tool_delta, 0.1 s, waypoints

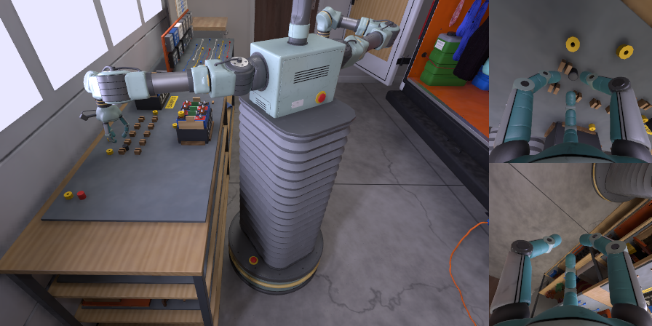R 392 497 1399, 0 100 0, -98 0 -18, 34, tips 0 -25 146, 22 12 147, -22 12 147. L -544 635 941, 0 100 0, -84 0 54, 36, tips 0 25 146, 22 -13 147, -23 -13 147. Base. Camera 729, 1 64 77, 100 -1 0

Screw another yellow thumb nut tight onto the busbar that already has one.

R500500500500500500501t500500500i500501500m499500500 L539529521500500425501t500500500i500499500m500500500 B500500500
